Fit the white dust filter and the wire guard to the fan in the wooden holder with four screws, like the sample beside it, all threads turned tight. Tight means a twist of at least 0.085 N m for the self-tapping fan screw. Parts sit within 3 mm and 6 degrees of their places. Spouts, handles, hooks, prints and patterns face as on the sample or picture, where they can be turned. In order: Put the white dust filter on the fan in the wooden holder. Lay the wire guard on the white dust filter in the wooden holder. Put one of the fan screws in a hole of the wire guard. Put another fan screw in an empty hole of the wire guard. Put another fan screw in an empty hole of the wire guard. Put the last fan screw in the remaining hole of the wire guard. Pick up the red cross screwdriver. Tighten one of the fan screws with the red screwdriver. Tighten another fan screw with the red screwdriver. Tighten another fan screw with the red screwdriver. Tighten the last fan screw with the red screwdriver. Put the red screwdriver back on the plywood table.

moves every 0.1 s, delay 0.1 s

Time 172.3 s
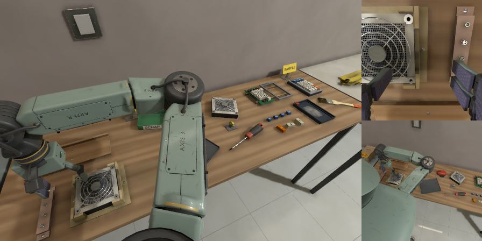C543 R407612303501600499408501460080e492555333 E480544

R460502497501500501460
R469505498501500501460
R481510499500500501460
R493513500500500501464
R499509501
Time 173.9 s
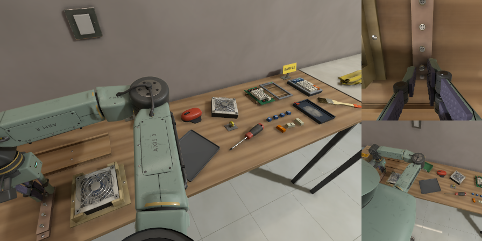C543 R393621301500600500408500460017e478559332 E480544

hold
hold
R500500500500499500491
hold
hold
hold
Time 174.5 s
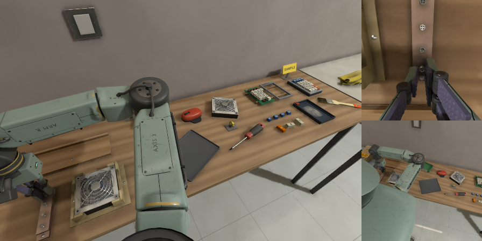C543 R393621301500600500409500459009e478559332 E480544

R500494500
R500484500
R504475502500501500497
R511471506
R521477512
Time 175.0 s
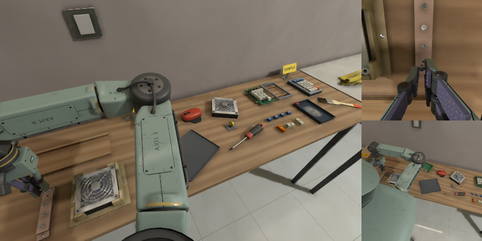C543 R395612302500600500408500460008e481554332 E480544

R533489518
R537497521
R535500519
R527503514
R516506509
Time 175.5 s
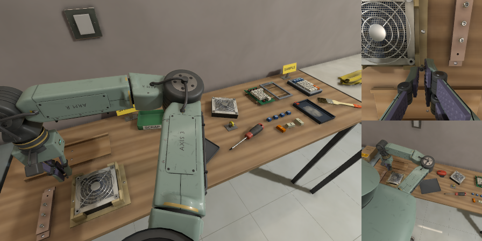C543 R413609312499600500408499460008e501554332 E480544

R507506504
hold
R500501500500500499500
R500500500
hold
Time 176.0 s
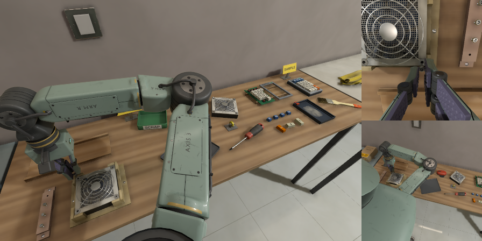C543 R414611313500600500408500460008e502555332 E480544

hold
R500501500
R499503500
R499505500
R500505500
R500505500
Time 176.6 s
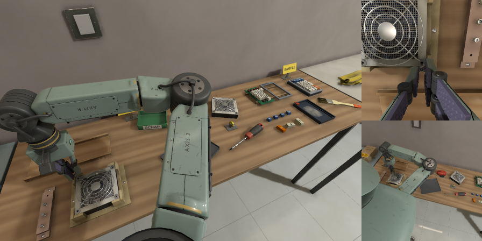C543 R414612313500600500408500460008e502556332 E480544

R500505500
R500505500
R500504500
R500504500
R500505500
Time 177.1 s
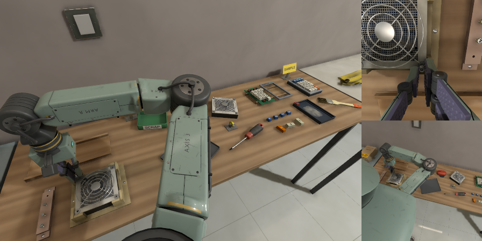C543 R414614313500600500408500460008e502557333 E480544

R500500500
hold
hold
hold
hold
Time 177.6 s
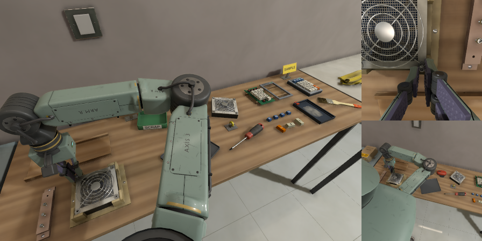C543 R414614313500600500408500460008e502557332 E480544

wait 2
R500501499501499499500
R501502499
R500503500
R500504501
R500504500
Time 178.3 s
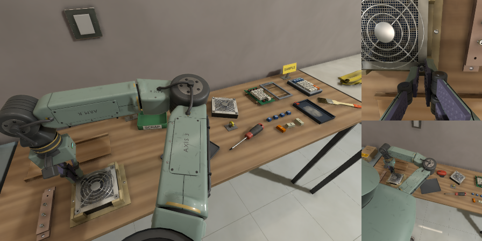C543 R414615313501600501409501459008e502557333 E480544

R500504501
hold
R500500500
hold
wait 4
R500500501500500500509
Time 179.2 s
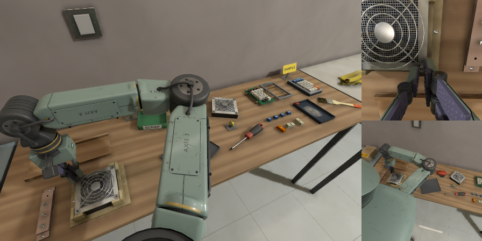C543 R414615313501600501409501459008e502557333 E480544

hold
hold
hold
hold
hold
R497492497500506500500
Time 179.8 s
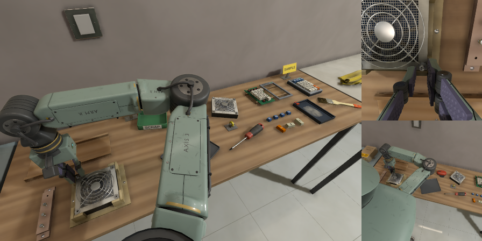C543 R414615313501600501409501459017e502557333 E480544

R494485493500514500500
R489488487500526500500
R485496482500537500500
R482500480500543500500
R481502479500545501500
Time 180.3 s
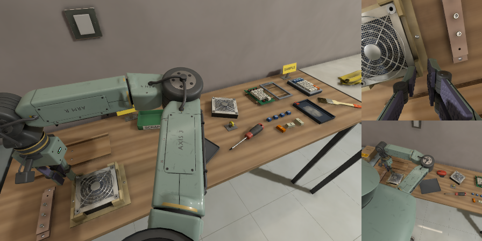C543 R409611306502600500400502505017e493550331 E480544

R482502480500545501500
R482502479500545501500
R483503481500540501500
R487506485500533501500
R492510491500522500500
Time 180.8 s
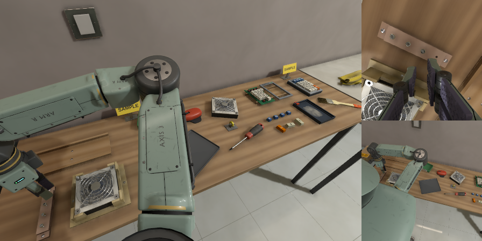C543 R399613296500600500433500574017e482543329 E480544

R496512496500510500500
R499509499
hold
hold
hold
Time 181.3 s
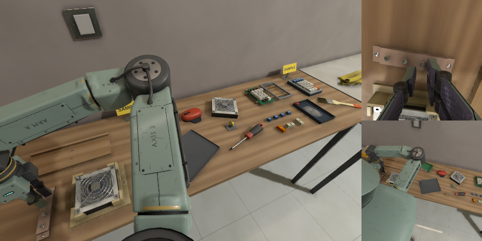C543 R398617294500600500445500584017e480544329 E480544

R500505500
R500509500
R500510500
R500509500500499501500
hold
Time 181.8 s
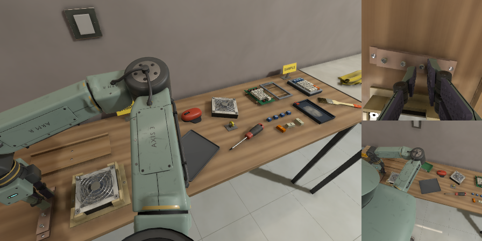C543 R398621294500600500444500583017e480546329 E480544

R500502500
hold
hold
hold
R500500500500500500491
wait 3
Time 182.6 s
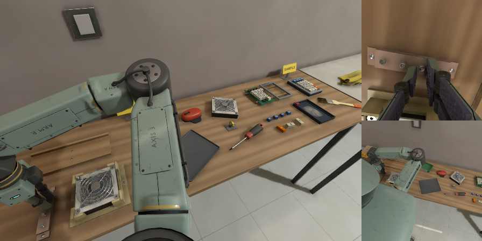C543 R398621294500600500444500583009e480546330 E480544

hold
hold
R500493500500500500497
R500481500
R506474504
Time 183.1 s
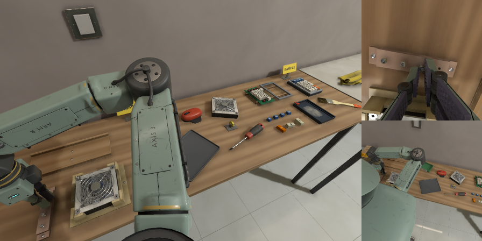C543 R398617294499600500444500583008e481544329 E480544

R515472510e520500502
R526479517e532512506
R536491524
R542498528
R543500528
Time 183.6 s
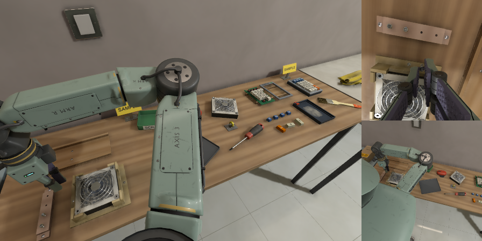C543 R413609304499600500444499583008e500547330 E480544

R543501529
R544501530
R541500527
R538500525
R529503519
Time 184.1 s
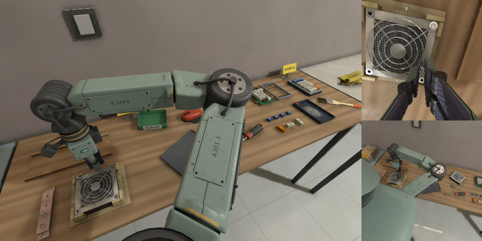C543 R436609320499600500444499583008e527551325 E480544

R518506512
R508507505
hold
hold
hold
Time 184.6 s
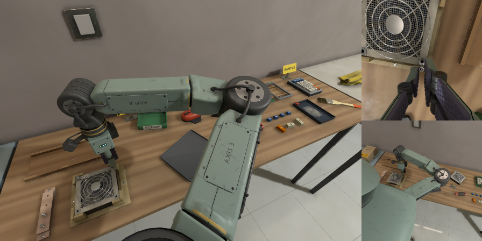C543 R441611323499600500444500583008e532553323 E480544

R500501500
R498503500500501499500
R498504500
R499504500
R500504500
R500504500
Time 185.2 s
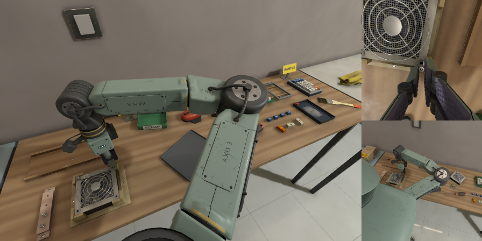C543 R440613323500600500445500583008e530553324 E480544

R500505500
R500505500
R500504500
R500503500
R500503500
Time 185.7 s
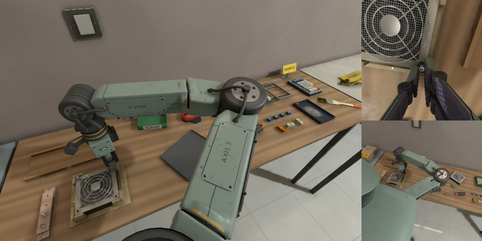C543 R440615323500600500445500583008e530554324 E480544

R500504500
R500500500
hold
hold
hold
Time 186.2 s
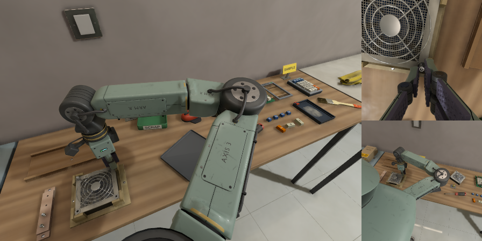C543 R440615323500600500445500583008e531554324 E480544

hold
hold
R500500501500500500509
hold
hold
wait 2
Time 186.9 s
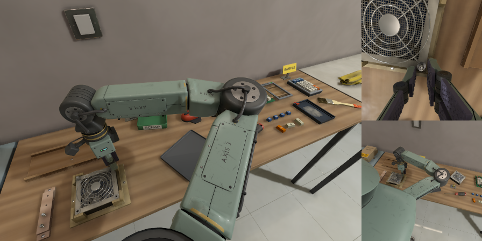C543 R440615323500600500445500583017e531554324 E480544

hold
R495491496500504500500
R490483490500510500500
R479488480500520500500
R469497471500530500500
R464501467500535500500
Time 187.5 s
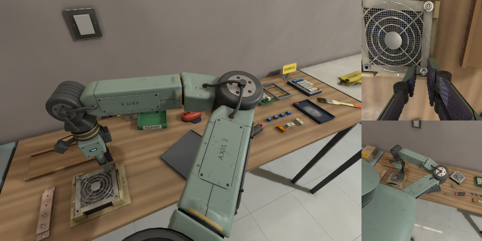C543 R433611316500600500465500594017e521547326 E480544

R464501466500535500500
R464501465500536500500e454498510
R463502466500537501500e453503509
R462502466500537501500e451505507
R464502466500535500500e452504504
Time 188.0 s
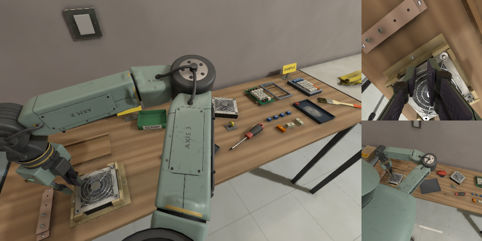C543 R414612297500600500532499595017e495544330 E480544

R469503470500531501500e458500499
R476504478500524501500
R486509487499515501500
R494513494499507500500
R499509499500502500500
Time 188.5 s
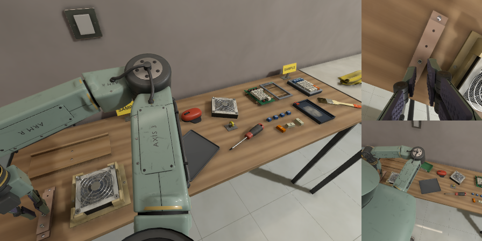C543 R401615285500600500569500572017e479544329 E480544

hold
R500500500
hold
hold
R500505500
R501510500
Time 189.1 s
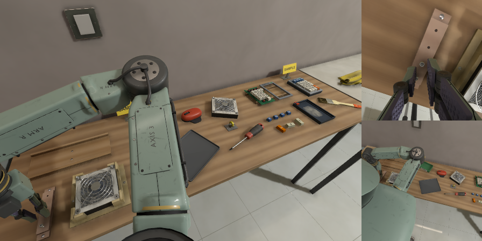C543 R400617285500600500570500571017e479545329 E480544

R501511500
R500509500
R500506500
hold
hold
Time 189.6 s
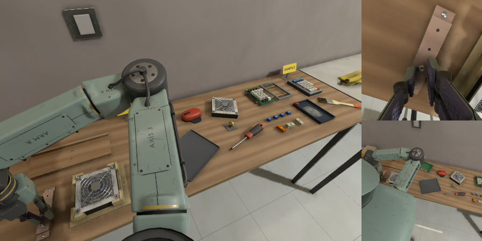C543 R401621285500600500570500572017e478546329 E480544

hold
R500500500500500500491
hold
hold
hold
hold
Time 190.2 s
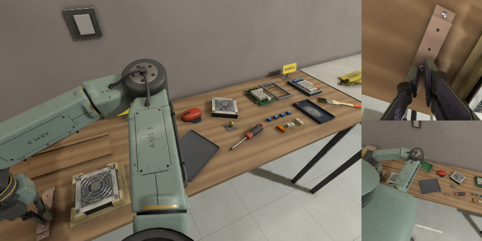C543 R401621285500600500570500572008e478546329 E480544

hold
R500493500
R500481500
R506474502
R518473504e522493500
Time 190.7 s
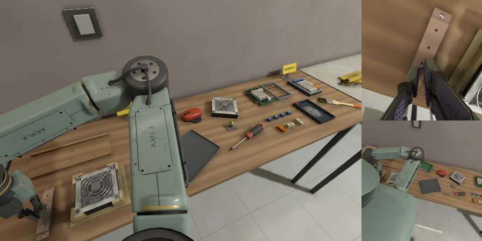C543 R402614285500600500570500572008e481543329 E480544

R531480506e534509506
R542491509e545514506
R548499510e553511502
R550501510e557508497
R550501510e559509493
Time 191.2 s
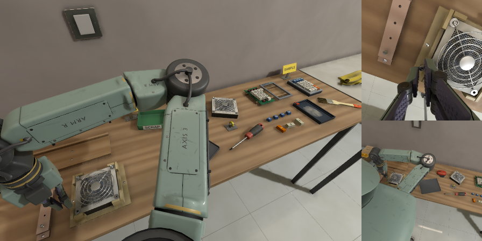C543 R424609290499600500570500571008e506548330 E480544

R552501511
R550501510e560505481
R544500509e554501477
R534502507
R521506504
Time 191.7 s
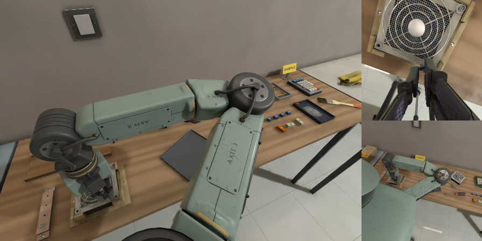C543 R449609295499600500570500571008e536551320 E480544

R510507502
hold
hold
R500500500
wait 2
R500501500
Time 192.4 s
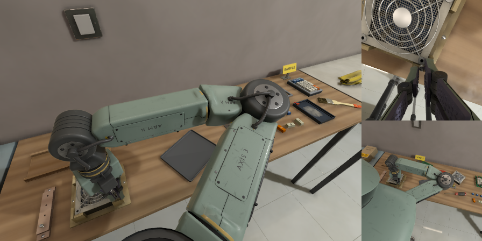C543 R451611296500600500570500572008e539552319 E480544

R499503502
R498504502500501501500
R499505501
R500505500500500500500
R500504500
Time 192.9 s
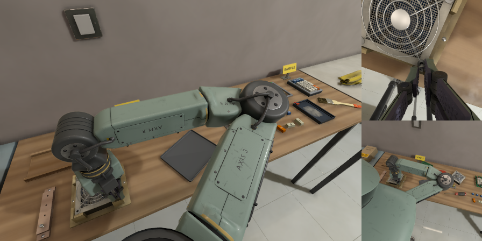C543 R451613297500600500570500571008e539553319 E480544

R500504500
R500505500
R500504500
R500503500
R500503500
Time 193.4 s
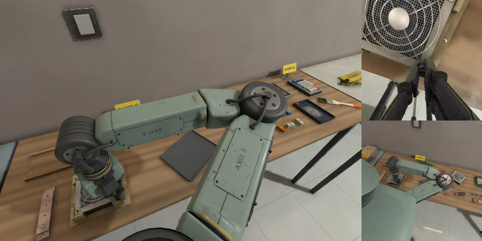C543 R451616297500600500570500571008e539554319 E480544

R500500500
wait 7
R499501500
hold
R500502500
R500503500
R500504500
R500500500
hold
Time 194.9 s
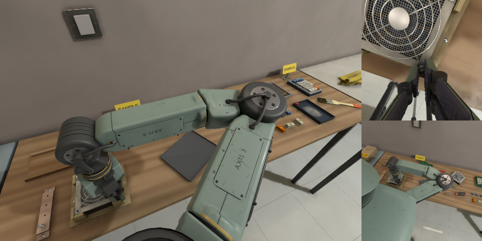C543 R451616297500600500570500571008e538554319 E480544

hold
hold
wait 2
R500495499
R500491499500499500500
R501489499
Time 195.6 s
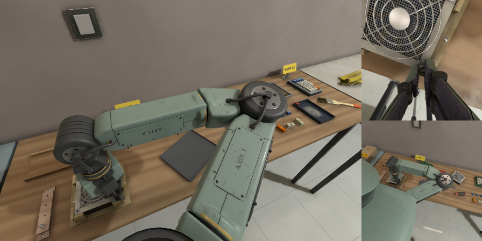C543 R451614296500600500570500572008e538553319 E480544

R501491499
R501493499500500499497
hold
hold
R500501501500500500506
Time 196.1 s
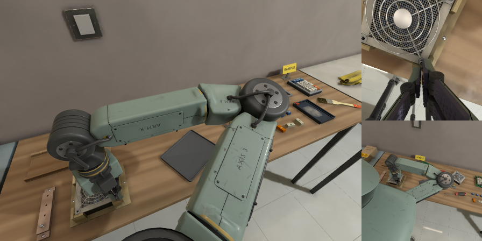C543 R451611296501600500570500572002e538552319 E480544

hold
hold
R495491498500503500500
R488484495500508500512
R474490490500516500500
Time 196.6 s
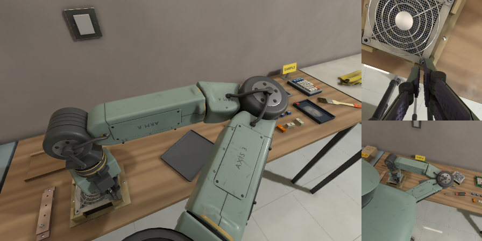C543 R449608295500600500574500568009e535548320 E480544

R462500486500524500500
R456505484500528500500e444486518
R454505483500529501500e442497518
R454506483500529501500e441504516
R454506483500530501500e441505511
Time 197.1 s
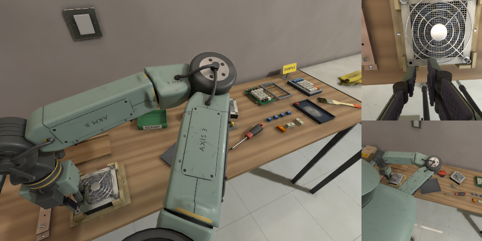C543 R425609286501600500597499523018e505542328 E480544

R455506483500529501500e445502505
R457505484500528501500e447509503
R464506487500524501500e458510501
R471508490500519501500e467504497
R483511494500511501500
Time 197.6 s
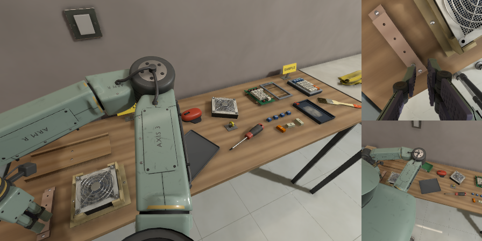C543 R404613278500600500597500476018e478545329 E480544

R493512497
R498509499500501500500
R500503500
hold
hold
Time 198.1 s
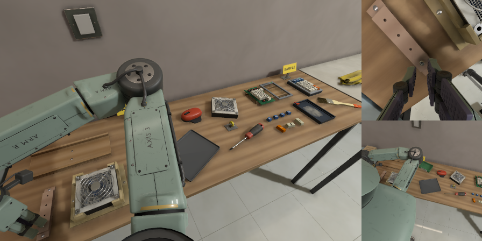C543 R402616277500600500596500472018e476546329 E480544

hold
hold
R500505500
R500510500500500501500
R500511501
R500510501
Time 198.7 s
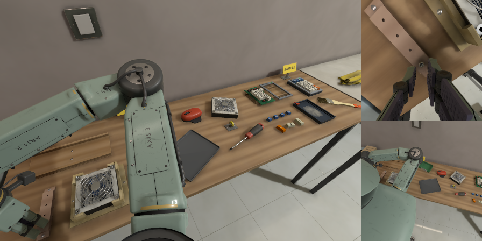C543 R402619277500600500596500472018e476547329 E480544

hold
R500502500
hold
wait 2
R500500500500500500491
hold
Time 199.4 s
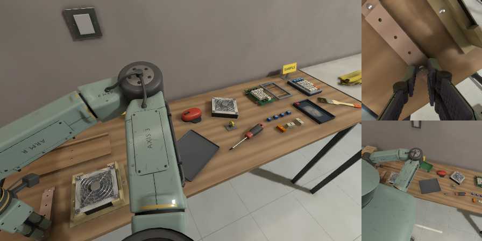C543 R402621278499600500596501472018e476548329 E480544

hold
hold
R500499500500500500497
hold
R500500500
